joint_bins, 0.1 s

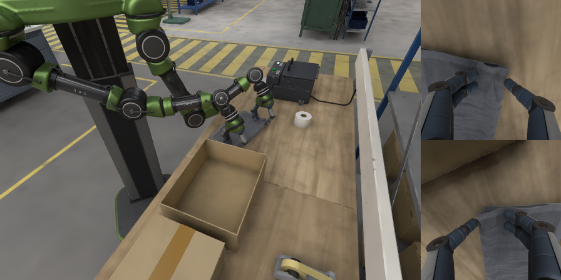R joints -76 54 40 -29 -66 -127, 295 475 882, -2 3 -100, -87 -50 0, 45, tips 0 -32 145, 12 30 146, -12 30 146. L joints 86 13 109 33 -97 135, 177 686 882, 0 -1 -100, 88 48 -1, 44, tips 0 32 145, 12 -29 147, -12 -29 146. Torso joints 569. Camera 975 139 1573, -72 23 -66, 35 94 -5

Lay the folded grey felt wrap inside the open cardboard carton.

128 128 129 128 127 127 95 128 128 128 128 127 127 128 128 128 128 128 128 128 128 128 94 128 128 128 128 128 128 128 128 128 128
